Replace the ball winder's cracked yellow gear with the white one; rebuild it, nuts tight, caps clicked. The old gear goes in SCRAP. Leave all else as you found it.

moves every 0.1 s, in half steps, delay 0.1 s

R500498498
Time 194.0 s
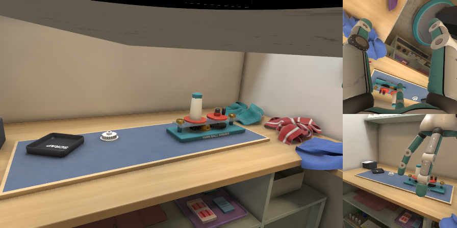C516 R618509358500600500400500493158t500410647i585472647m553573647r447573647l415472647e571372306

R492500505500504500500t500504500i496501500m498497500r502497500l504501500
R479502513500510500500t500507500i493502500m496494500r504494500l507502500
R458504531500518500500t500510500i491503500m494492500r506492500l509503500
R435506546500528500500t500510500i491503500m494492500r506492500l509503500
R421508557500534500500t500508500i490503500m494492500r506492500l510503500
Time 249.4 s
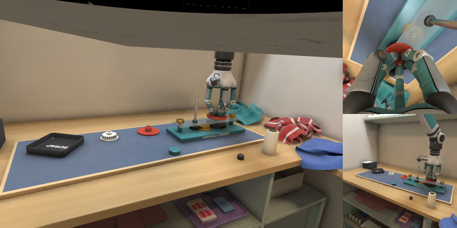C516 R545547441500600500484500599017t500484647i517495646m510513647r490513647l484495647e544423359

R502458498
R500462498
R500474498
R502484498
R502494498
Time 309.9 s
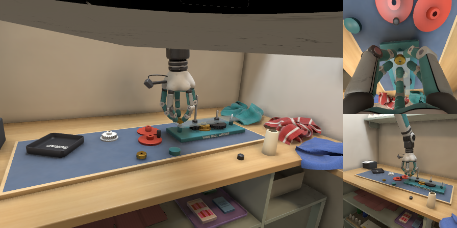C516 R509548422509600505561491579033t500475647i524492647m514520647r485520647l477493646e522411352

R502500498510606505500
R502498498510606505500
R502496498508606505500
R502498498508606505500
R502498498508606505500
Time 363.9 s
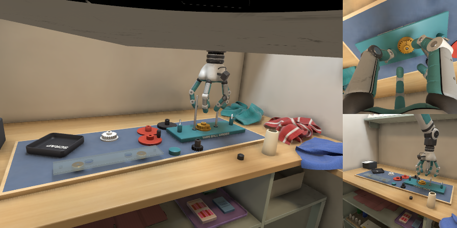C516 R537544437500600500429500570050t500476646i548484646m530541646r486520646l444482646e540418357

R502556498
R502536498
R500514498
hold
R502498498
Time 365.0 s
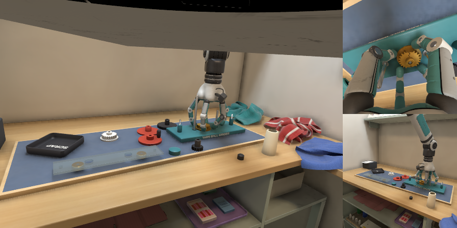C516 R537558437500600500429500570047t500477647i547485647m529540647r487519647l442481647e540427360

Rt500504500i495502500m497496500r502497500
Rt500504500i495502500m497496500
Rt500504500i496501500m497496500r502497500
Rt500504500i495501500m497496500
Rt500505500i495501500m497496500r502497500
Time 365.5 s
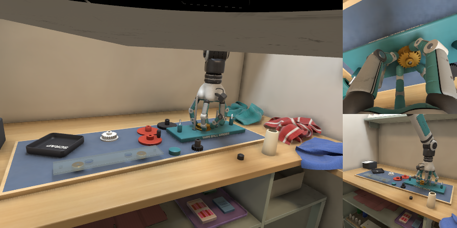C516 R537558437500600500429500570036t500484647i541487647m525535647r489515647l442481647e540427360

Ri495502500m497495499
Rt500504499i494503499m497494499
Rt500506497r502498500
Rt500508496i494504498
Rt500509495m498493499
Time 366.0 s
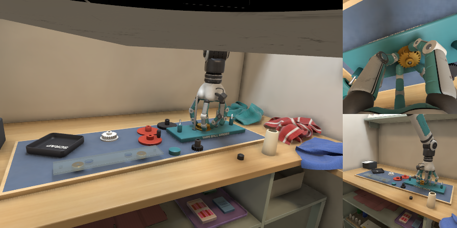C516 R537558437500600500429500570033t500486648i540487648m525535648r490513648l442481647e540427360

R502490498
R502474498
R500446500t500497502
R500416498t500493504i495504499
R500394498t500491504m497492498
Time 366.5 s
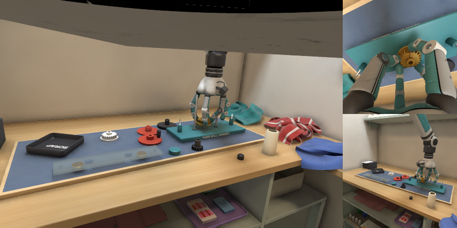C516 R537550437500600500429500570030t500489646i539486647m525536648r491512647l442481647e540423359

R502386498t500491503r502499500
R502392498t500496501m499495499
R502402498t500503498m500495499
R488422493500504500500t500508497
R463448480500508500500i495503499m499496499
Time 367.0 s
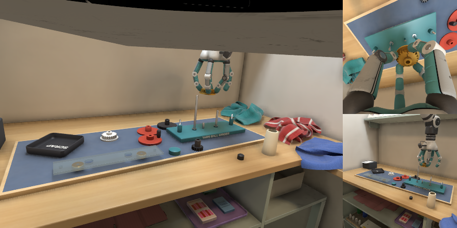C516 R536523437500600501429499571033t500483649i538487647m523532648r490512648l442481647e540406351

R434474468498512500500t500508497i495502499
R413492459498516500500t500510496m498495499
R401502456500516500500t500511495r503498499
R399506454500516500500t500511494i496501499
R401510452500516500500
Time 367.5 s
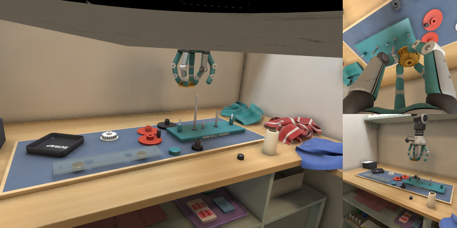C516 R515519428500600500439500579031t500489647i537488647m525535648r491513649l442481647e532398345

R401516454500516502500
R403520454500516502500
R403524454500518500500
R403524454500518500500
R403524456500516502500
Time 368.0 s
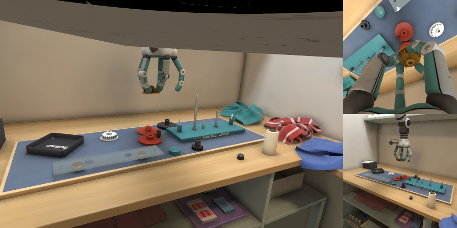C516 R488524416501600500452500588029t500491645i536487647m526536649r492512648l442481647e518397341

R403524456500516502500
R403524454500516502500
R403524454500516502500
R405526454500516502500
R403524456500516502500
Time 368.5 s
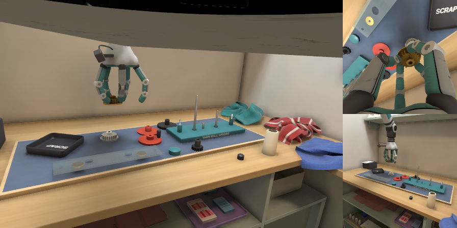C516 R461532404500600501466500594029t500492645i536487647m526536649r492512648l442481647e504402338

R403524454500516500500
R405524456500516500500
R407524456500516502500
R421520463500514502500
R446512473500510502500
